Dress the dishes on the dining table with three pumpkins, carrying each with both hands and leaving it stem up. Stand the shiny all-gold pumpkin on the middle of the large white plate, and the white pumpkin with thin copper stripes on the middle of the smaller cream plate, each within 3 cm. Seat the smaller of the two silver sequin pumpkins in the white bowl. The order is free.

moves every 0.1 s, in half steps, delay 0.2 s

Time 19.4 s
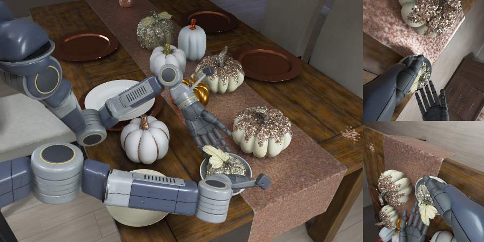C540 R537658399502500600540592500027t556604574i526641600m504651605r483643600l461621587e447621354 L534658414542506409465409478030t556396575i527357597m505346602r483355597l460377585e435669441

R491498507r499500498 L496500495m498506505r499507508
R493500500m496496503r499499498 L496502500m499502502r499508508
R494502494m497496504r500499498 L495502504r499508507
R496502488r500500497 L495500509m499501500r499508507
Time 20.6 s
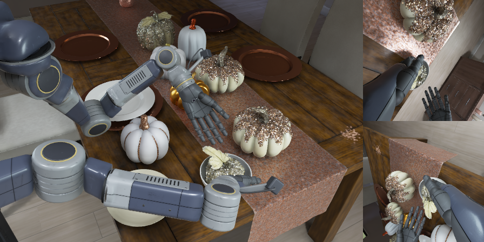C540 R539645389501496600539592503028t556604574i526641600m503652604r481647594l460621587e449617352 L531646424541503409465408481030t556396575i527357597m504347602r482357600l460377585e437665448

R501456475m500499500r501499502 L492456521
R500472484 L495472513
R500486493m500499500 L496486507
R497494498m500505493 L497494501
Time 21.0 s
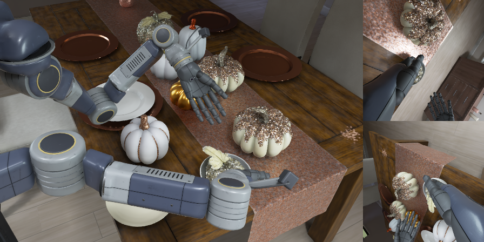C540 R540634382501496600539592503026t556604574i526641600m504649608r482645597l460621587e452610350 L530634431541503409465408481030t556396575i527357597m504347602r482356598l460377585e442659455

hold
hold
hold
hold
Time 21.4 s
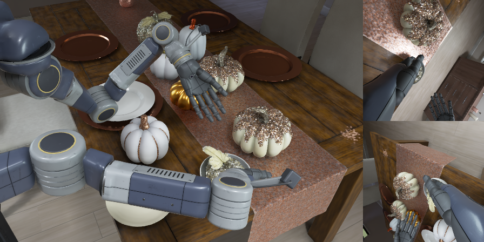C540 R540633382501496600539592503027t556604574i526641600m504650607r483645597l460621587e452609350 L530633431541503409464408481030t556396575i527357597m504347602r482356598l460377585e442658456

hold
L497500498
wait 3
R497494498 L498492499
R497480498e503482495 L498478499e500478504
R498462499e503464495 L497462498e500460504
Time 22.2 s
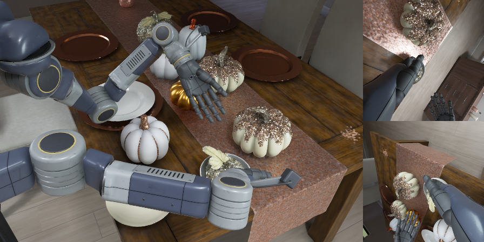C540 R540633382501496600539592503027t556604574i526641600m504650606r483645597l460621587e452609350 L530633431541503409464408481030t556396575i527357597m504347602r482356598l460377585e442658456

R497450498e503454495 L496450500e503454502
R495450497e502456497 L497450498e505456503
R497454498e502460497 L498456499e503458502
R497460501e502462497 L498462499e500460500
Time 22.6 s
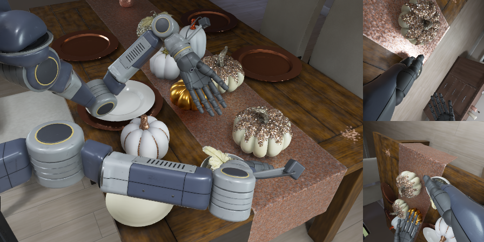C540 R540626382501496600539592503027t556604574i526641600m504650606r483645597l460621587e452602349 L530626431541503409464408481030t556396575i527357597m504347602r482355598l460377585e442651457

R497472501e503466495 L498472499e496464495
R497486498 L497486498e496482495
hold
R497500498
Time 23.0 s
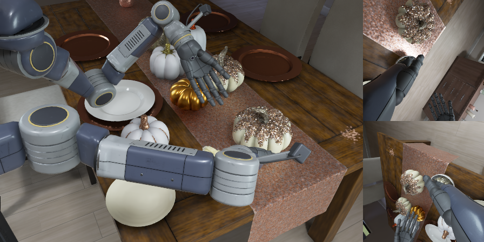C540 R540617382500496600539592503027t556604574i526641600m504650606r483645597l460621587e452594350 L530618431541503409464408481030t556396575i527357597m504347602r482355598l460377585e442643457

hold
hold
R488500504500498500500 L485502502503498499500
R478504510500496500500 L471506506507496497500
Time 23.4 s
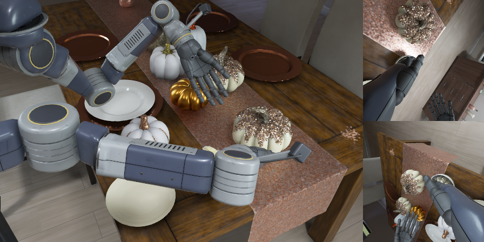C540 R540617382501496600539592503027t556604574i526641600m504650606r483645597l460621587e452593349 L530618431541503409464408481030t556396575i527357597m504347602r482355598l460377585e442642456

R462508521500494500500 L451514512510492495500
R449512530500492500500 L431522517516490493500
R437516539500488500500 L413528520519486492500
R429520544499486502500 L402532523522484490500
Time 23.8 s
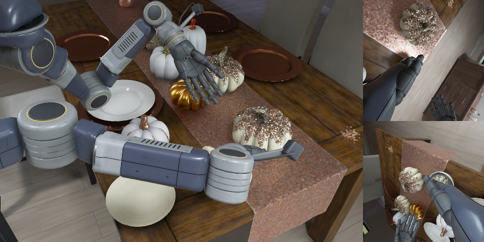C540 R536618385498496600538592504027t556604574i526641600m504650606r483645597l460621587e450594353 L524620433544506410463410476030t556396575i527357597m504347602r482355598l460377585e437646454

R425522548499486502500 L396534526523484488500e449548406
R422522549499486502500 L390538528525484489500e470544382
R421524550501484503500 L389540527525484489500e484534374
R423524552502484501500e451510538 L389542527525484489500e488522381
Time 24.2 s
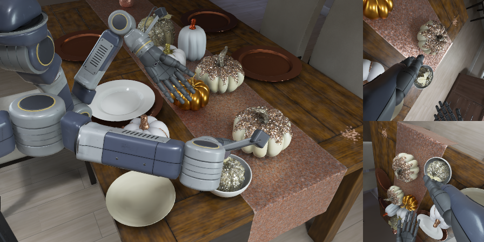C540 R521623394489497599537593507027t556604574i526641600m504650606r483645597l460621587e441598363 L504627439555516418461418457030t556396575i527357597m504347602r482355598l460377585e424656439

R424522550500486500500 L394542525525484489500e489510393
R427520547499486502500 L400538524524486491500e492502409
R436518541499488502500 L411532521520488493500e493496430
R447516534500490500500 L426528519516488493500e494494448
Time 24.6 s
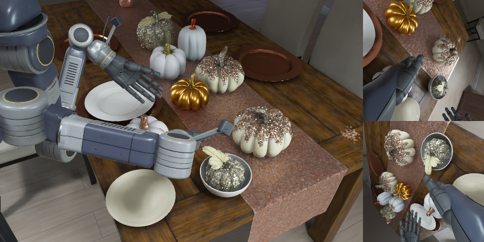C540 R504628406478497597535593511027t556604574i526641600m504650606r483645597l460621587e429601372 L481637446568525431462431438030t556396575i527357597m504347602r482355598l460377585e420661412

R463512522500492500500 L449520511513492494500e496496465
R476506513 L466512506508496498500e497498482
R488500504500498500500 L482504503503498499500e497498493
R495498501
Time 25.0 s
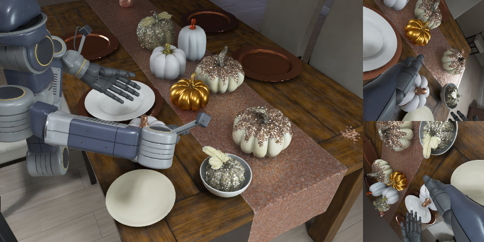C540 R492632413471497595533593513027t556604574i526641600m504650606r483645597l460621587e421603376 L466643450575530441465442426030t556396575i527357597m504347602r482355598l460377585e419660399

hold
hold
hold
Re498530492
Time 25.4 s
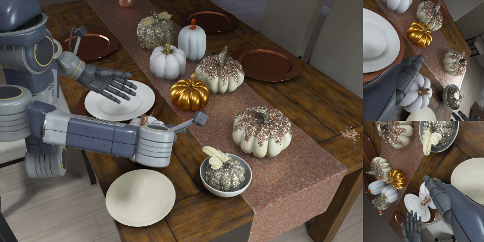C540 R491632414470497595533593514027t556604574i526641600m504650606r483645597l460621587e420603377 L464644451575531442465443425030t556396575i527357597m504347602r482355598l460377585e419660398

Re496556484
Re497564477
Re499562474
Re501558471
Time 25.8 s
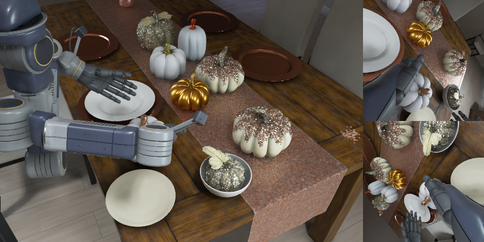C540 R491632414470497595533593513027t556604574i526641600m504650606r483645597l460621587e420609375 L464644451575530442465443425030t556396575i527357597m504347602r482355598l460377585e419660398

Re503554467
Re506552462
Re509550458
Re511544458
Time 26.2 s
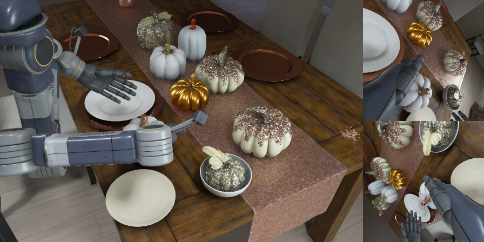C540 R491632414470497595533593513027t556604574i526641600m504650606r483645597l460621587e420622369 L464644451575530442465443425030t556396575i527357597m504347602r482355598l460377585e419660399

Re512540456
Re513536454
Re515534455
Re516530454
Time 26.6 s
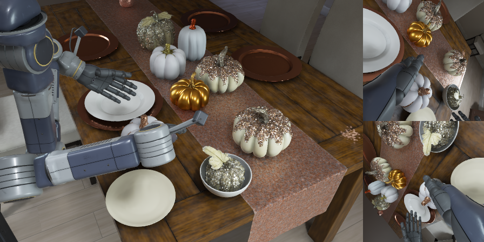C540 R491632414470497595533593513027t556604574i526641600m504650606r483645597l460621587e422632360 L464644451575530442465443425030t556396575i527357597m504347602r482355598l460377585e419660398

Re517524452
Re517520452
hold
Re505504487
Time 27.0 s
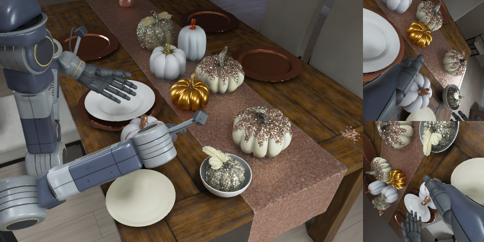C540 R491632414470497595533593514027t556604574i526641600m504650606r483645597l460621587e425639349 L464644451575530442465443425030t556396575i527357597m504347602r482355598l460377585e419660399

hold
hold
hold
R496510502 L499510497
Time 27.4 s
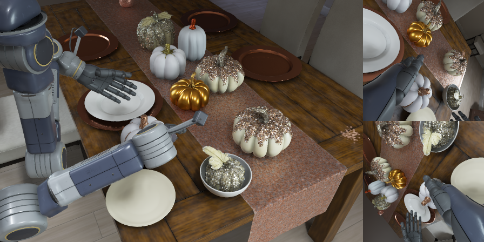C540 R491632414470497595533593514027t556604574i526641600m504650606r483645597l460621587e427641345 L464644451575530442465443425030t556396575i527357597m504347602r482355598l460377585e419660399

R492524509 L501524494
R487544518 L502544489
R481560524 L503560488e470484445
R478572529 L504572486
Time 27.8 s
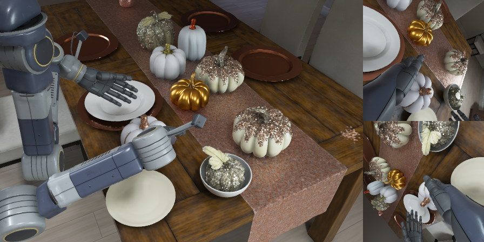C540 R490636416470497595533593514027t556604574i526641600m504650606r483645597l460621587e426641345 L464647450575530442465443425030t556396575i527357597m504347602r482355598l460377585e418659396

R479574532 L505574484
R480566530 L508566484
R481554528 L509554482
R482534526 L510534480
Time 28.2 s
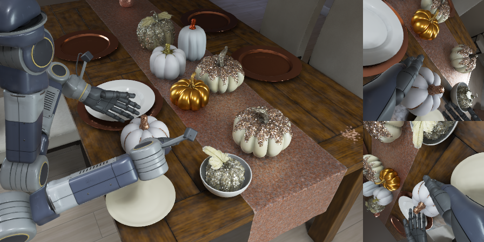C540 R486652423469496595533593514027t556604574i526641600m504650606r483645597l460621587e420645344 L466663447575530441465443426030t556396575i527357597m504347602r482355598l460377585e411655384

R484516523 L509516477
R485504521 L508504479
R486500520 L509500482
R490498513 L506498485
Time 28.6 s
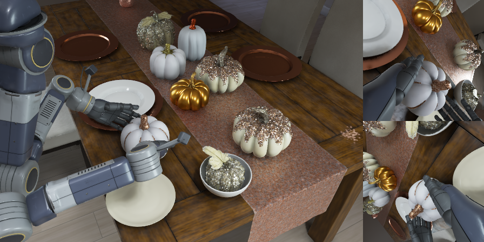C540 R483659428470497595533593514027t556604574i526641600m504650606r483645597l460621587e418647344 L468670443575530442465443426030t556396575i527357597m504347602r482355598l460377585e408652377

R490496508m500503496 L503496488
R491484507m499503496r499498502 L503484490
R492470505m499502496r498497503 L502470492m500502503r500504505
R493452503m499502497 L501452494m500503504r500505506
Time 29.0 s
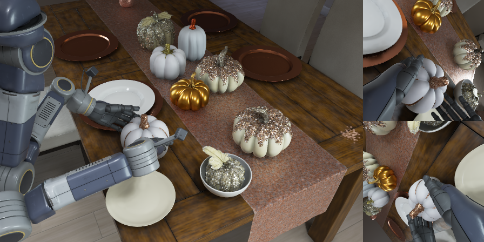C540 R482658430470498595534593512028t556604574i526641600m505652604r483647594l460621587e417647345 L469670441576532443467444424031t556396575i527357597m504345600r482352593l460377585e406650374

R492442505m499502496r498497504 L500444493r500506507
R492450505m499501496 L500452493m500504504
R492464505m499501496 L500468493m500503503r501506507
R493480503m499498499r499494507 L501482494m500503503r501506507
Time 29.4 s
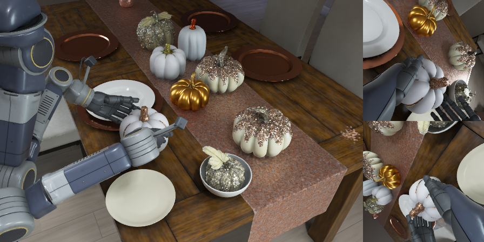C540 R482649430470499596534593512029t556604574i526641600m504654602r482648593l460621587e418645346 L469660441576532443467444424031t556396575i527357597m504345600r482353594l460377585e407651376

Rm500501496 Lr501507508
Rm500501500r500493508 Lm500502503
Rr500493509 Lr500508509
Rm500501501
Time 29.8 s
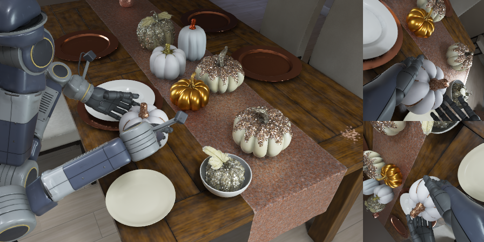C540 R482646430470499595534593512029t556604574i526641600m504654598r482649592l460621587e419645347 L470657441576532443467444424030t556396575i527357597m504347602r482353595l460377585e407652377

Rm500497504r500492510 Lm500502502r500508509
Rm501498503r500489513 Lm500501501
R493494500505502503500r500488513 L500498488497506498500
R489494491506504501500i500501499m500500501r500488513 L500498481497510498500
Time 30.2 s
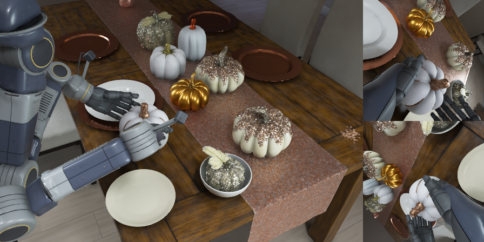C540 R482646430470499595534593511029t556604574i526642600m504655600r482649593l460622587e419645347 L469657441576532443467444424030t556396575i527357597m504347603r482354596l460377585e407652377

R486494477506510501500m500500501 L501496468497514498500
R481496461505516503500r499489511 L502496454497520498500
R478496447506522501500i500501498 L502498443497526498500r501509509e493494491
R475496433506526501500 L502498431495532497500
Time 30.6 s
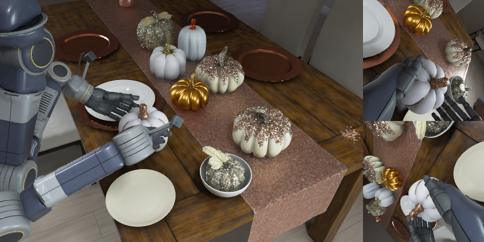C540 R481646426477500597535593509029t556604574i526642599m504654601r483646596l460622587e416647345 L469657437572532439462444426030t556396575i527357597m504346602r482354596l460377585e407651377

R472496425508530502500m500500499 L501498424495536497500r501509510
R474496424508532502500i500500499 L502498419497540498500m499502502r501510510
R472494425508534502500m500500499 L503498418496540500500
R472494425507534500500i500501499m500500501r498490510 L503498418496540500500
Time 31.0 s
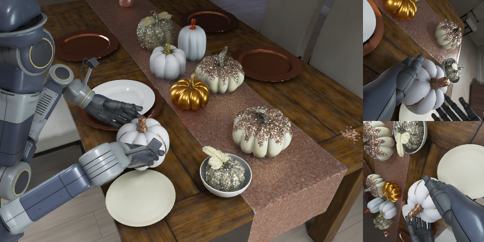C540 R478646409498500600536593500028t556604574i526640601m504653602r483645597l460622587e405655335 L469657424557532425447444436030t556396575i527357597m505346602r482354596l460377585e404650375

R473498432508530498500i501504495m500500501 L502502422494536499500r501510510
R478504440509528501500 L502508427494534499500
R483512450509524501500 L501518436496530500500r501510511
R487520460510520499500 L501526444496526500500m500501501
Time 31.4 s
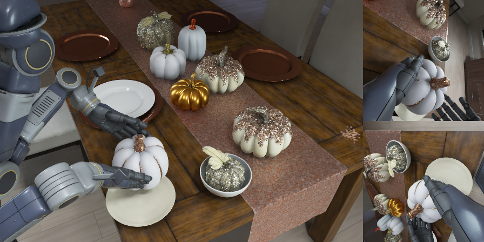C540 R474647392523501597536593491028t556604574i526640601m504654602r482645597l460622587e391661321 L469658408537532413433444451030t556396575i527357597m504347602r482354596l460377585e398647374

R489528475508514498500 L500532458495518501500r501511511e488494497
R492534493 L498538476495512501500r501511511e496496495
R497530505508502498500 L497534486
R498518511 L496522491r501511511
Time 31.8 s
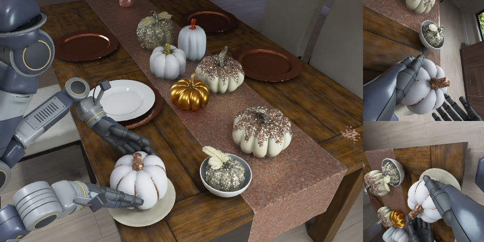C540 R472653382536500593534593486028t556604574i526640601m504653603r482645597l460622587e382661308 L470664399524533408427444461030t556396575i527357597m504347602r482354597l460377585e393646374

R498506511 L496510491
hold
R498496511 Lr501512511
hold
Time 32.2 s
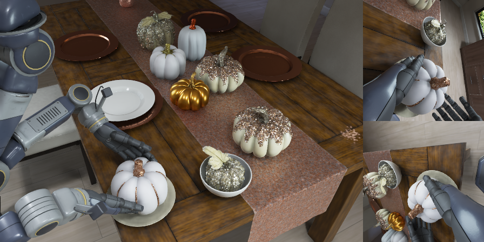C540 R473657382537500593534593486028t556604574i526640601m504653603r482645597l460622587e380660304 L470668399523533408426444462030t556396575i527357597m504347602r482355597l460377585e393645374

hold
Lm501500500
R498494508 L496500491r501512512
R496494502 L497500498
R496494495r499490509 L499500506m500499500
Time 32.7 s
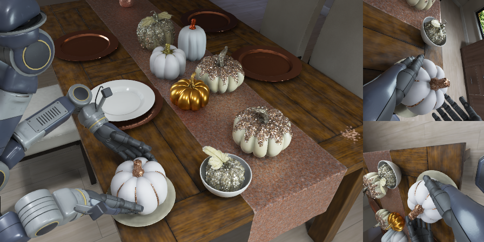C540 R472658382537500593534593486028t556604574i526640601m504653603r482645598l460622587e380660304 L470668399523533408426445462029t556396575i527357597m505347603r482355597l460377585e393645374

R496496488 L501500514
R495496481r500494506 L502498520496502500500m499500500r501509508
R496494479r500497503 L502496520r501508507
R494490478r501498502 L502492520
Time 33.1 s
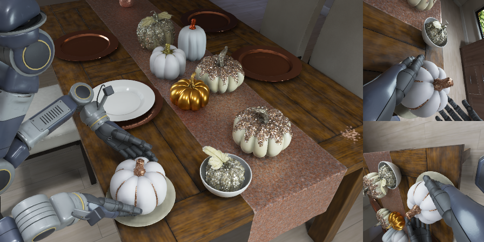C540 R472657380536499593534593488028t556604574i526640601m504653603r481638604l460622587e379660303 L470668402522532408426444463030t556396575i527357597m505346602r483362605l460377585e394647376

R494474475502500501500r501502498 L500474519r500493494
R495454474r501508492 L500454516r499488489
R495432469r500509492 L501432517r499489489
R493422468r500506494 L503424518
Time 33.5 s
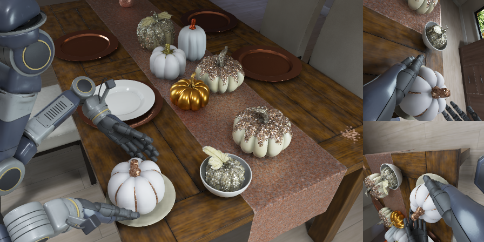C540 R471653374536497593534593490028t556604574i526640601m504653603r482637605l460622586e376659301 L471664406522531407426444464030t556396575i527357597m504347602r483364606l460377585e398650380

R494434478 L503436518r500498497
R499448490501500498500r500501498 L502454520r500499499
R501454494r500502497 L503462523498498499500e520518545
R502458497 L503466523e504514551
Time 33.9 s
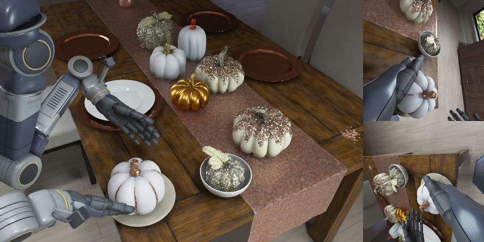C540 R470639369536497593534593490028t556604574i526640601m504653603r483643601l460622586e380661307 L471650410522531407426443464030t556396575i527357597m504347602r482356598l460377585e404655388

R502468504 L506476522500498500500e501510545
R504478509499500497500 L506486525500496500500e503508537
R504482512 L505492526e505506531
R504482512r500503497e518498532 L504492524500498500500e505506531
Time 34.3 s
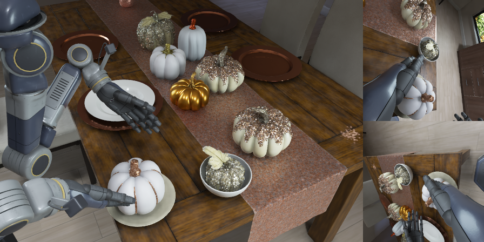C540 R471631369537497593535593490028t556604574i526640601m504653603r483642601l460622586e387661315 L473644415524531408427443462030t556396575i527357597m504347602r482355597l460377585e407659398

R506480513e520496533 L504492524500496500500e506504529
R503482514r500503496e519496527 L505492526e506504529
R505484515499500497500r499502497 L506494529500496500500e506502529
R507488520r500501499 L508498530500496500500e505502526
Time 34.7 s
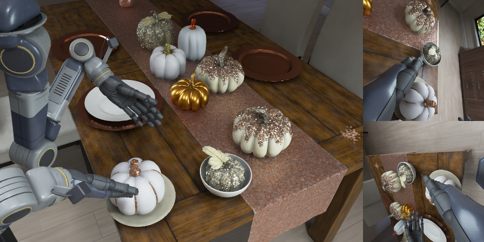C540 R473627372537496593536593490028t556604574i526640601m504653603r483645598l460622586e391661321 L474643421526531408428443461030t556396575i527357597m504347602r482355597l460377585e408660405

R508490521r500499500 L507500532500496500500e493500531
R508492521501500498500 L506500534501496498500e471496541
R508492521499500497500 L507500535501494498500
R507490523 L507500535500494500500
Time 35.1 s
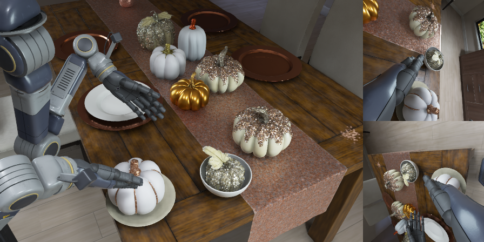C540 R475624376536496593537592489028t556604574i526640601m504653603r482645597l460623586e394659325 L476642428528531409429443459030t556396575i527357597m504347602r482355597l460377585e408660412

R511492532499500497500 L511502548500494500500e456480562
R523494556500500496500 L521506582498488499500e449468586
R532496575501500494500 L529510608498484499500
R533502581499500495500i500503496 L530512618500484500500
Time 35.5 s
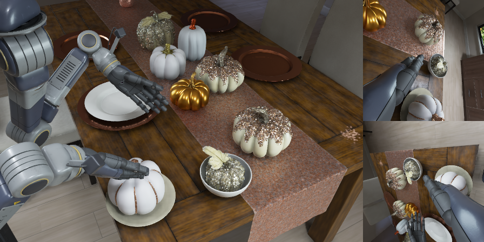C540 R478623383536496593539592489028t556604574i526640601m504653603r483644597l460623586e397658330 L479643438532531411431443455030t556396575i527357597m504347602r482355597l460377585e399657424

R534508579499500495500 L531512616500484500500
R534512579500500493500 L530512614501482498500
R533514578500500493500 L528512612501482498500e517470561
R534518576499500495500 L528512612500482500500e522470560
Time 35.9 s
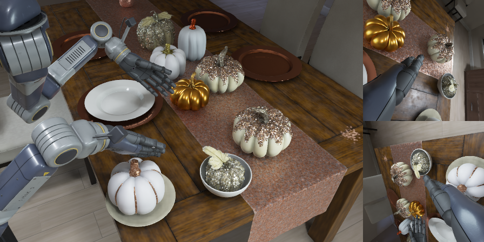C540 R486624401535495593543590489028t556604574i526640601m504653603r483644597l460623586e401655337 L487646464542530415436443448030t556396575i527357597m504347602r482355597l460377585e394649444

R533522578499500495500 L528514612500482500500e527466560
R533528578499500495500 L528516612500484500500e532462556
R534534576500500496500 L528514610502484501500e537460555
R531540572500500496500 L525514606502484501500e542460551
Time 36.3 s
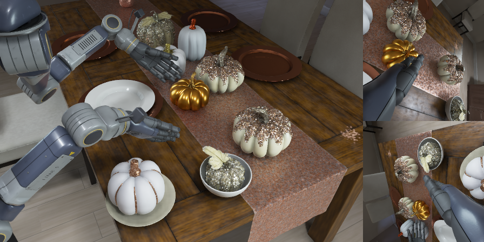C540 R493628419534494594547587488028t556604574i526640601m504653603r483644597l460623586e404652344 L494648490553530420443443441030t556396575i527357597m504347602r482355597l460377585e399641458

R529542564499500495500 L524512596500484500500
R525542555 L519512581500486500500
R519536542499500497500 L513510564500490500500
R512526526 L508506542501494503500
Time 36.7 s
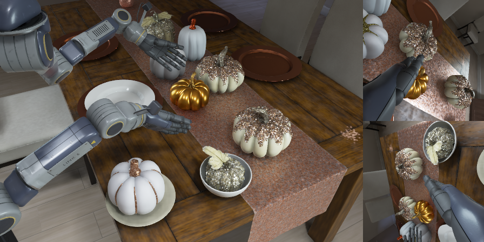C540 R501637435534493594550586488028t556604574i526640601m504653603r483644597l460623586e408647350 L501651513561530427449444435030t556396575i527357597m504347602r482355597l460377585e408632469

R506514513 L503502523502496501500
R500506504 L498500508
R498500499 L497498501500498500500
hold
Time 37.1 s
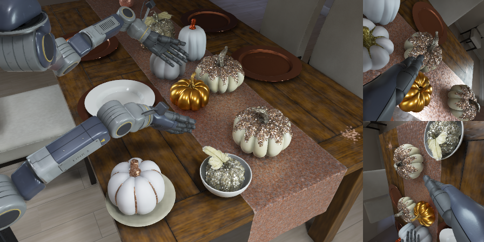C540 R503642441533493594551585488028t556604574i526640601m504653603r483644597l460623586e410644353 L504652521564530429452444433030t556396575i527357597m504347602r482355597l460377585e414627474

hold
L499514495
L498530492
R498498499501500498500 L501550487
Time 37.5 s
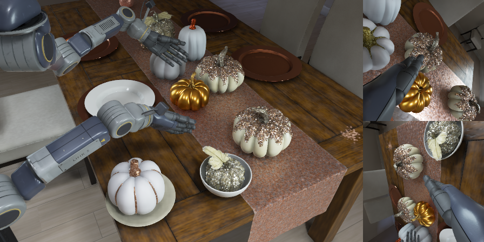C540 R503642441534493594551585488028t556604574i526640601m504653603r483644597l460623586e410644353 L504652521564530430453444432030t556396575i527357597m504347602r482355597l460377585e414627474

L503564483
R497500498 L504570477
L505564475
L509544470500504500500
